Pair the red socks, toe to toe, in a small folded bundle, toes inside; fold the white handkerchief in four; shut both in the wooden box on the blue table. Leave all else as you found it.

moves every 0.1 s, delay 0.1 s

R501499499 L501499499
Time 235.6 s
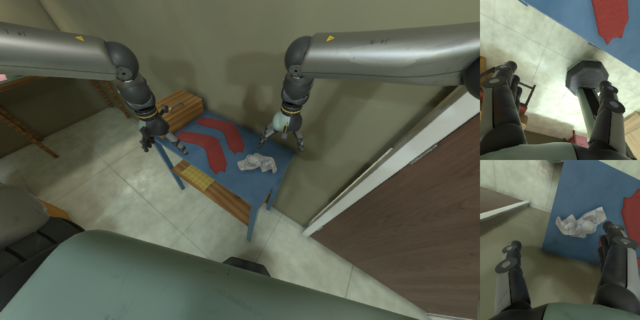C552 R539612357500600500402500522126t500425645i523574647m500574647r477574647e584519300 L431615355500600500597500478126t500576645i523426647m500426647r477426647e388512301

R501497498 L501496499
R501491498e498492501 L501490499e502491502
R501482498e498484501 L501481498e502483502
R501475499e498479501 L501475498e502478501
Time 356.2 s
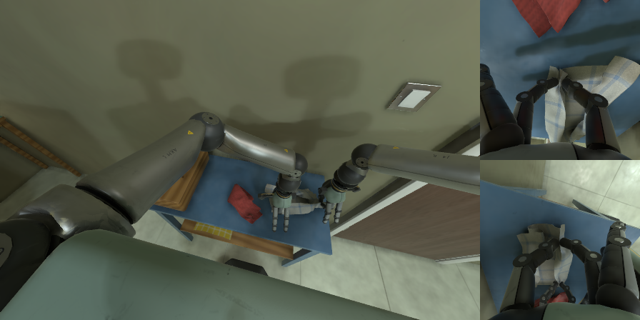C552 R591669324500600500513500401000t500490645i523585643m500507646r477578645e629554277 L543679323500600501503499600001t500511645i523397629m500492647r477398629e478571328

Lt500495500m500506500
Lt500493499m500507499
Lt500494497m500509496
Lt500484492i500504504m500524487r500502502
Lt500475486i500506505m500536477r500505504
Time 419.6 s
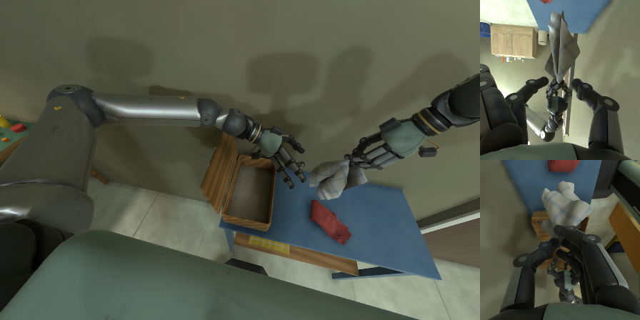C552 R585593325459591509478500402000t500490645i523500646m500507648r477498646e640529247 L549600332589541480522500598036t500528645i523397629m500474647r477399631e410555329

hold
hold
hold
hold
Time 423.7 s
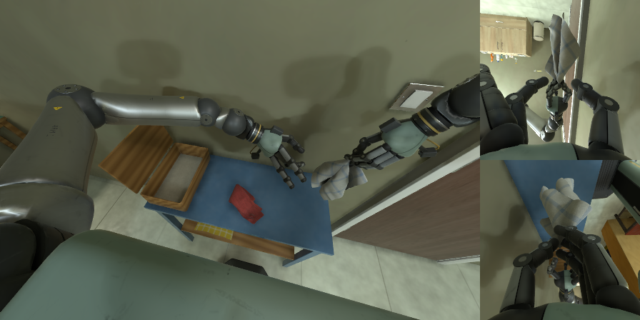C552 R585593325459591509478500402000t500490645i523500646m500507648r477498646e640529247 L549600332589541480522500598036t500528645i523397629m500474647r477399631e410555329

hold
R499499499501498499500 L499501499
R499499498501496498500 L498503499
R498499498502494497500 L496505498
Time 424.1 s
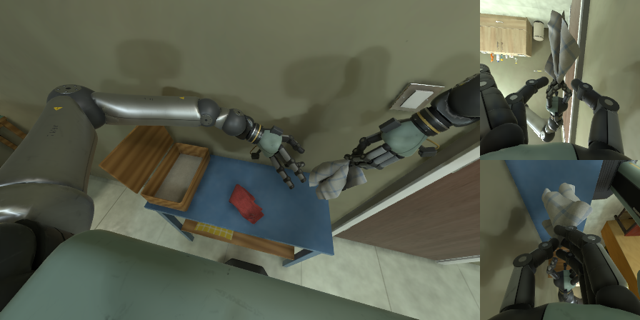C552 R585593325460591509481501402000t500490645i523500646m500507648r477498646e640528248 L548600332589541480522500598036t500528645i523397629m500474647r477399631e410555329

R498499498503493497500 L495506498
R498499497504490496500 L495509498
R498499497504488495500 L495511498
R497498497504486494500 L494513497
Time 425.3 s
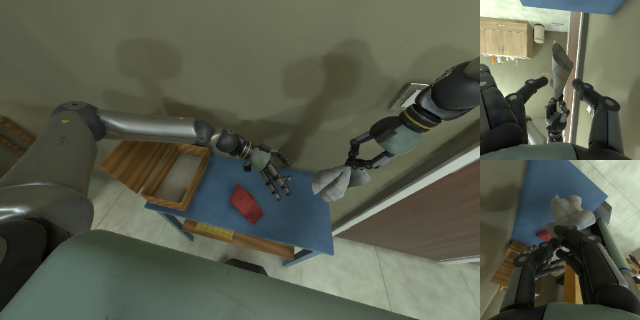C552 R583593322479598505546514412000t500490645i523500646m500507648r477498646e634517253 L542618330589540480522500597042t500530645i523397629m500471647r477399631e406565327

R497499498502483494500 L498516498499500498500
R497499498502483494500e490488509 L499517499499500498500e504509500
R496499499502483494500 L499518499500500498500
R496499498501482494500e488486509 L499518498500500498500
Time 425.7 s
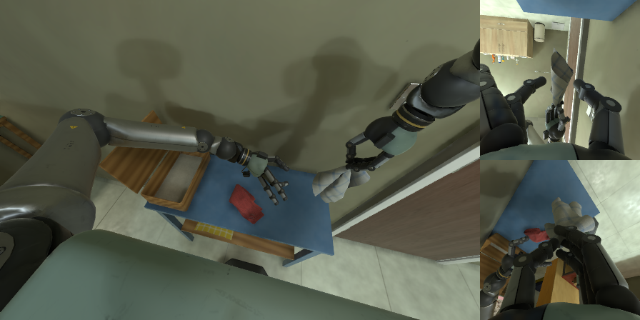C552 R583593322487599504568512427000t500490645i523500646m500507648r477498646e631513256 L542626330590537479522500597044t500531645i523397629m500470647r477399631e407569326

R496499498501482495500e486483507 L500518498499500497500
R496498499501483495500e487484506 L500518499
R497499498500483495500 L500518499500500498500
R497499498500484495500 L501516499500500497500
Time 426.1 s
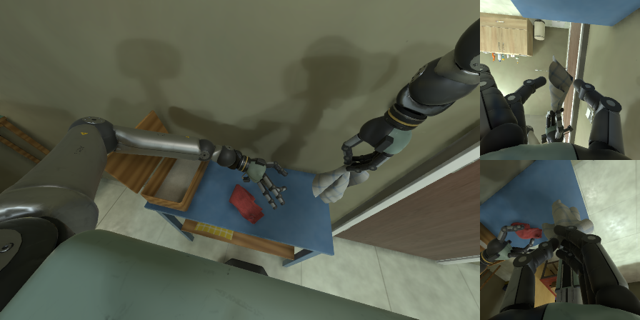C552 R582593322494600501585506448000t500490645i523500646m500506648r477498646e626507258 L542634330592534479523500597044t500531645i523397629m500470647r477399631e409575326

R498499499500486496500 L501514499
R498499499500488497500 L500512499500500498500
R498499498500491497500 L500508499
R498499498500493498500 L500506499499500499500
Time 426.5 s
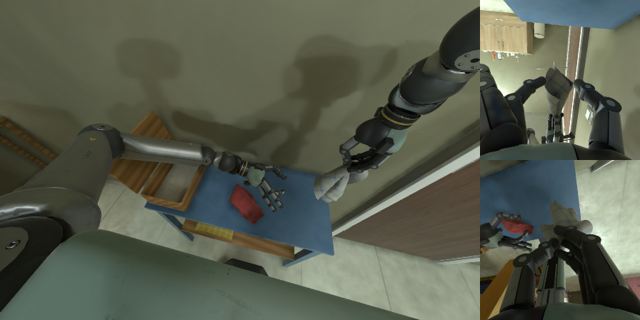C552 R581593321499600501593501464000t500490645i523500646m500506648r477498646e623505260 L542639330593531479523499597044t500531645i523397629m500470647r477399631e410579325

R498499499500495499500 L500504498
R499500499 L500502499
hold
hold
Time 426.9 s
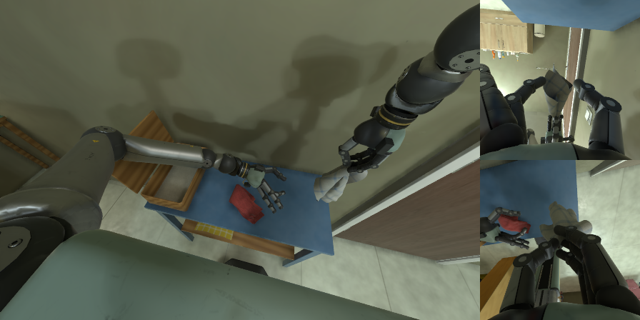C552 R581593321500600500595501468000t500490645i523500646m500506648r477498646e623505260 L542641330593531478523500597044t500531645i523397629m500470647r477399631e410580325

hold
hold
hold
R499499498
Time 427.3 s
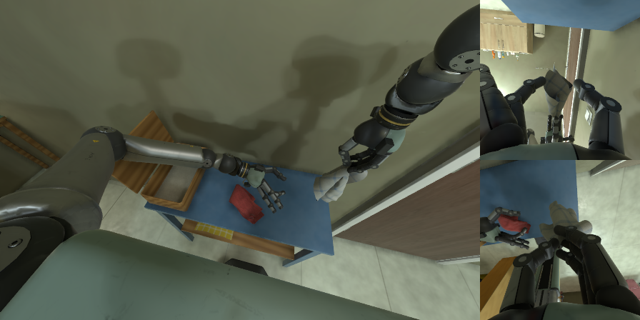C552 R581593321500600501595501468000t500490645i523500646m500506648r477498646e623505260 L542641330593531478523500597044t500531645i523397629m500470647r477399631e410580325

hold
hold
hold
R500499499
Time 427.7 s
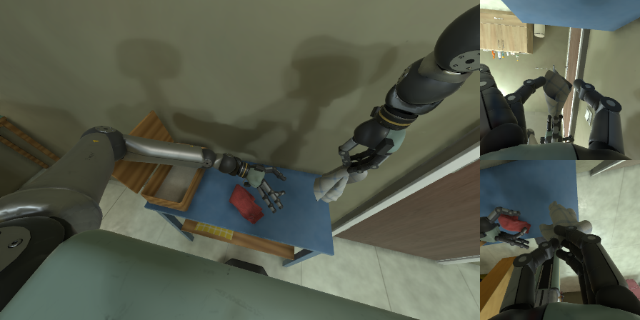C552 R581593321500600501595501468000t500490645i523500646m500506648r477498646e623505260 L542641330593531478523500597044t500531645i523397629m500470647r477399631e410580325

hold
L501500498500500499500t500498500m500502500
L513501492499500495500t500497500i500501501m500505499r500499499
L525503487498500490500t500499500i500500499m500502500
L531504484497500488500t500499500i500500499r500498498
L532504483497500488500i500499499
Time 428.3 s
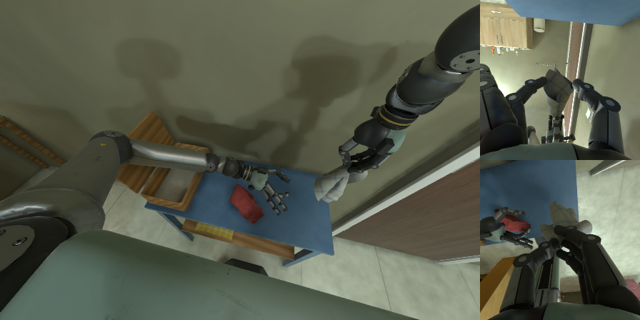C552 R581593321500600501595501468000t500490645i523500646m500506648r477498646e623505260 L550642326595521477523500597040t500530645i523398630m500473647r477400631e417589324

L531503484498500488500e528529494
L528504485498500489500r500497497e528527493
L517502490498499493500e518518494
L505500496499499497500
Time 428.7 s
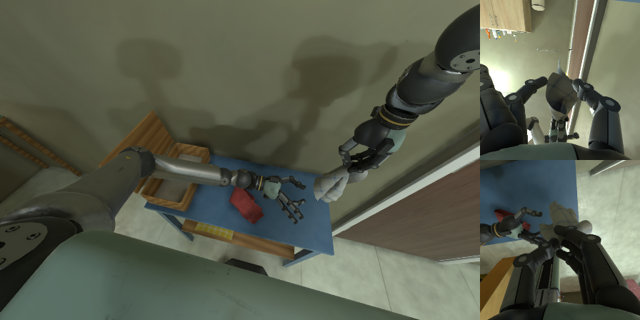C552 R581593321500600501595501468000t500490645i523500646m500506648r477498646e622504260 L563643320597505476524500597040t500530645i523397628m500472647r477399631e427599321

hold
hold
hold
L507499497
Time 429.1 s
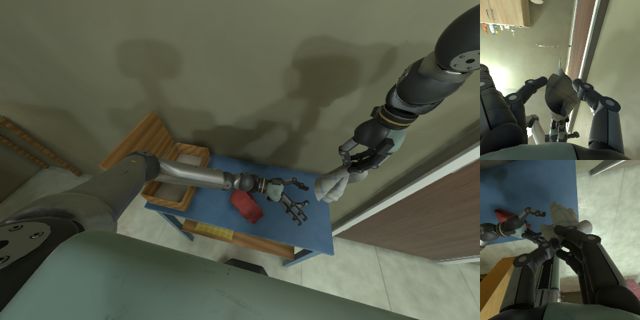C552 R581593321500600501595501468000t500490645i523500646m500506648r477498646e623505260 L563643320597503477523500597040t500530645i523397629m500472647r477399631e427600321

L514499496
L516498495
L515498496
L515498495
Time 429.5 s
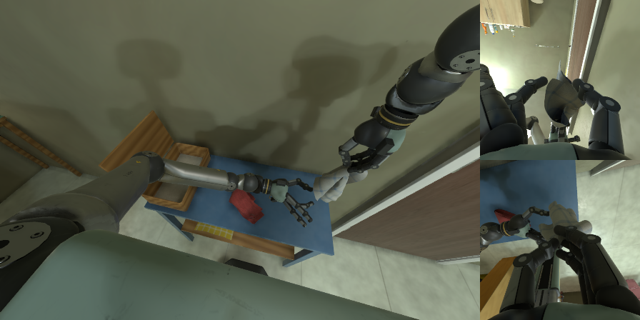C552 R581593321500600501595501468000t500490645i523500646m500506648r477498646e622505260 L568643319597503477523500597040t500530645i523397629m500472647r477399631e432601321

L516498495
L515499495
L515499496
L515498495
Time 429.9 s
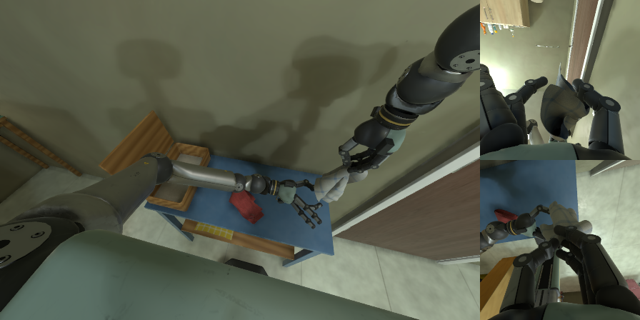C552 R581593321500600501595501468000t500490645i523500646m500506648r477498646e622505260 L576643317597503477523500597040t500530645i523397629m500472647r477399631e438603321

L514498495
L508499497
L502499499
hold
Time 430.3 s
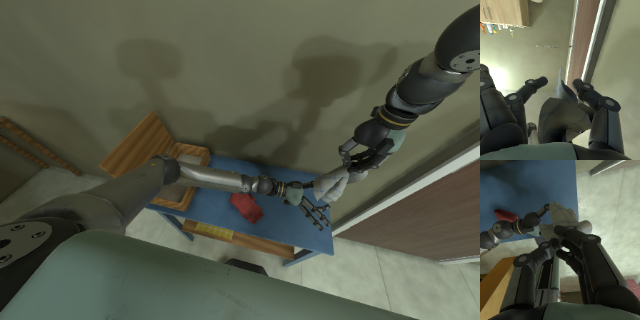C552 R581593321499600501595501468000t500490645i523500646m500506648r477498646e622505260 L581642316597503477523500597040t500530645i523397629m500472647r477399631e442603321

Lt500498500m500502500r500498498
L499499499t500495500m500506500
hold
Lt500495500m500506500
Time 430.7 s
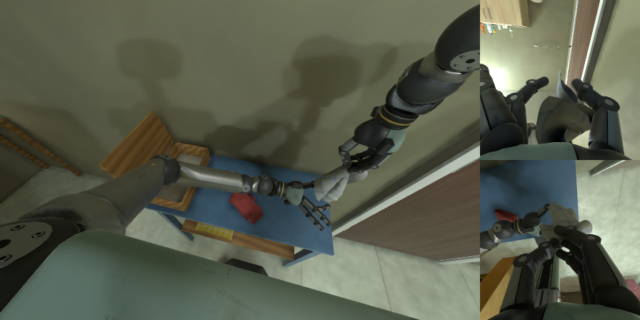C552 R581593321500600501595501468000t500490645i523500646m500506648r477498646e622505260 L581642316597503477523500597033t500526645i523397629m500476647r477400632e442603321

Lt500495500m500506500
Lt500495500m500506500
Lt500495500m500506500
Lt500495500m500506500
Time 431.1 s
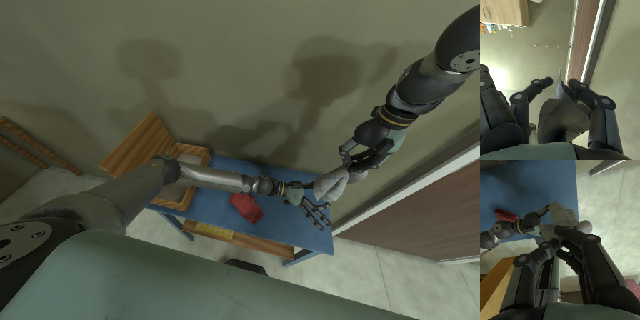C552 R581593321499600501595501468000t500490645i523500646m500506648r477498646e622505260 L581642316597503477523500597021t500521645i523397629m500483647r477400632e442603321

Lt500495500m500506500
Lt500495500m500506500
Lt500495500m500506500
Lt500495500m500506499
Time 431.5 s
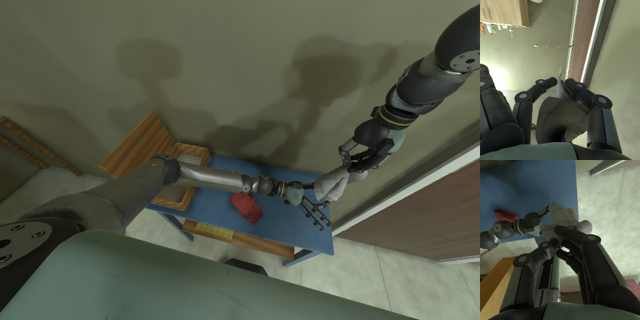C552 R581593321499600501595501468000t500490645i523500646m500506648r477498646e622505260 L581642316597503477523500597009t500516645i523397629m500489647r477400632e442603321

Lt500495500m500506499
Lt500495500m500506500
Lt500495500
Lt500495500m500505500
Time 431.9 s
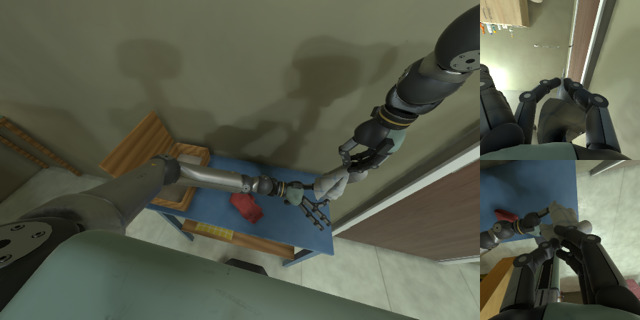C552 R581593321499600501595501468000t500490645i523500646m500506648r477498646e622505260 L581642316597503477523500597000t500512645i523397629m500495647r477400632e442603321

Lt500494499m500505499
Lt500493499
Lt500494498i500501501m500509496
Lt500485493i500505504m500524487r500500499
Lt500476486i500506505m500536476r500503502
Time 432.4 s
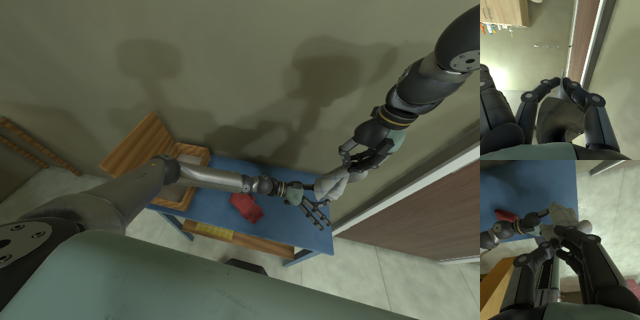C552 R581593321499600501595501468000t500490645i523500646m500506648r477498646e622505260 L581642316597503477523500597000t500510646i523398630m500495648r477401632e442603321

R499499499500501499500t500509496i500497499m500491497r500497499 L499499498t500474484i500506505m500540472r500505504
R499500499500503499500t500517491i500492496m500487494r500493496 L498498496500500501500i500506505m500539472r500505504
R499501499500505500500t500524486i500489494m500483491r500489494 L497498494i500506505r500503502
R500502500500508500500 L497497492501500501500i500507505r500503502
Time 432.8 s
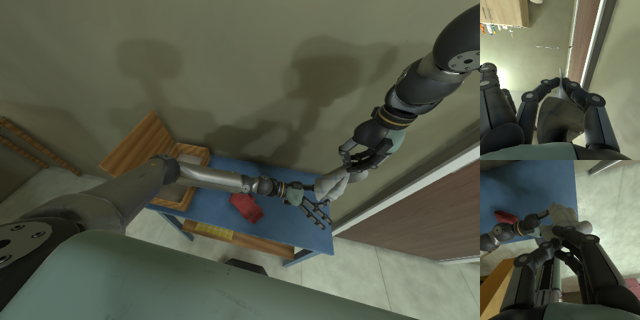C552 R581593321500600500593500464000t500493644i523493643m500508648r477492642e622505261 L580642315597504477523500597000t500508645i523405636m500495648r477409638e441603321

R501502500500510500500m500481491 L496497489501500502500i500507504
R501503500500512500500r500499499 L496496488501500503500i500506504r500503502
R501504500500515500500t500517489 L495496486501500503500i500507504r500503502
R502504501500517500500i500500501 L495495484501500503500i500507504e496492505
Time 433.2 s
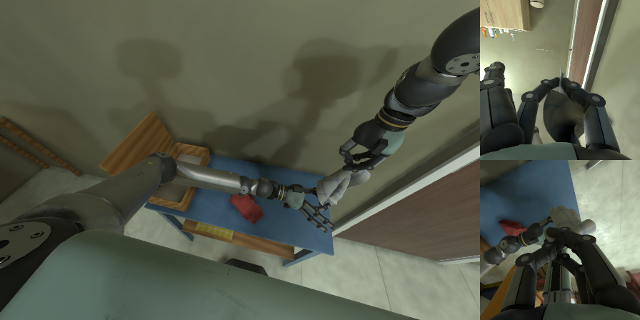C552 R582595322500600500585500448000t500497642i523489640m500510649r477488640e623506262 L579641310597508478523500597000t500508645i523413641m500495648r477412640e439602322

R502504501500517500500r500500501 L494495483501500504500i500505502e496491506
R502505500500517500500e500502503 L494495483501500505500t500476486i500504502e495492505
R502506500500517500500 L493494484501501507500i500503501e495490505
R503505499500516500500t500516490 L493493485501501508500i500504502e496488506
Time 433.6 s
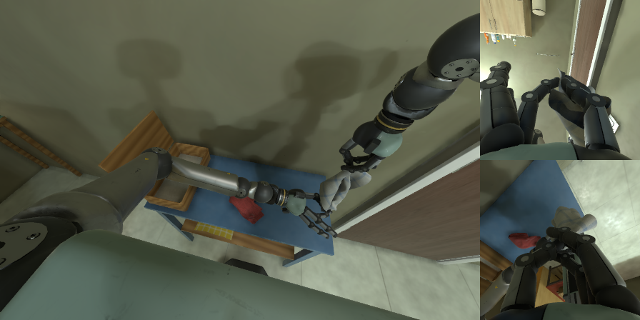C552 R583598322500600500569500428000t500497642i523489641m500510649r477488641e624508262 L577639303596516478523500597000t500508645i523419644m500495648r477413641e436598324

R504506498500516500500 L493492486502500509500e497485508
R504506498500515500500 L493492487502500511500
R504507497500513500500 L492490488502500513500
R505507497500512500500 L492490489502500514500
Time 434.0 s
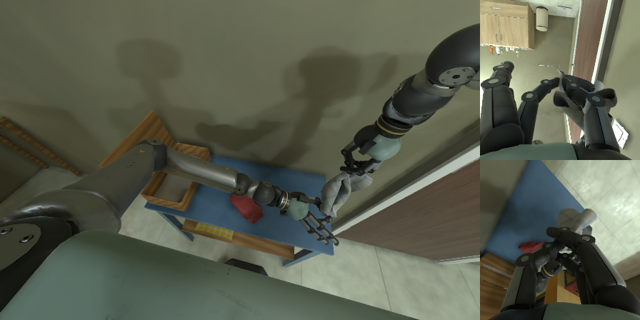C552 R585601322500600500552500415000t500497642i523489641m500510649r477488641e626510262 L574636298592532478522502597000t500508645i523422645m500495648r477413641e436590328

R506507496500511499500 L491489490502499516500
R506507495500511499500 L491488491502499517500
R505507495500511500500 L491488492502499518500
R506507495500510500500 L491489492502499518500
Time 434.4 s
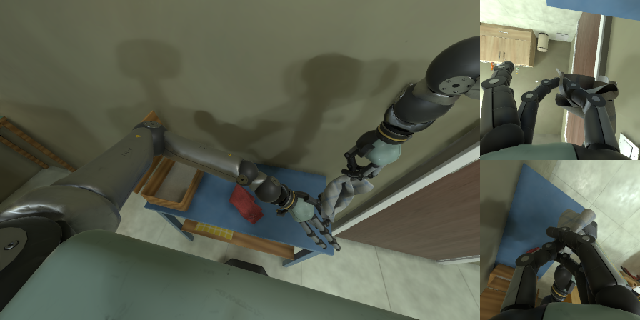C552 R588604320500600500537500407000t500497642i523489641m500510649r477488641e628513261 L570632294582554481520504598000t500508645i523422645m500495648r477413641e441577333

R506507494500509500500 L491489493502499518500e529458509
R506508494500509500500 L492489494503499518500
R505508494501509500500 L492489495503499518500
R504508494500509500500 L491490495503499519500
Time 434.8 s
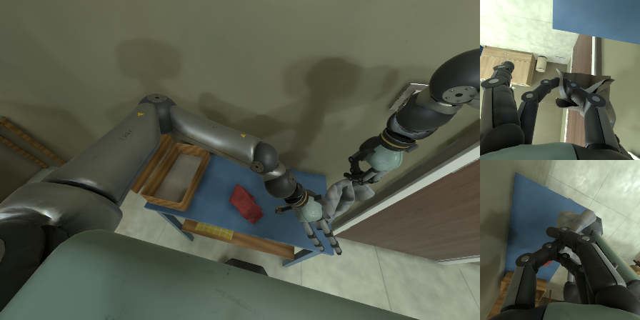C552 R591608318500600500523500403000t500498642i523489641m500510649r477488641e631516259 L566629292565574485517505598000t500508645i523422645m500495648r477413641e453560336

R503509494500508500500 L492490497503498519500
R504509494500508500500 L493491498503498518500
R504510494500508500500 L493492499503498518500
R503510494500507499500 L492491500504498518500
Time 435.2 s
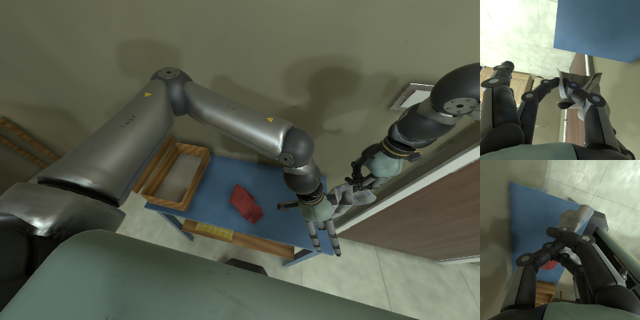C552 R593612316500600500511500401000t500498641i523489641m500511649r477488641e633519257 L563625292543590490513505599000t500508644i523422645m500495648r477413641e468545334

R503510494500506500500 L493491500504498518500
R503510494500507500500e503504497 L493492499503498518500
R503509494500506500500 L494493499503498517500
R502507494500505500500 L494493500503498515500e528475480
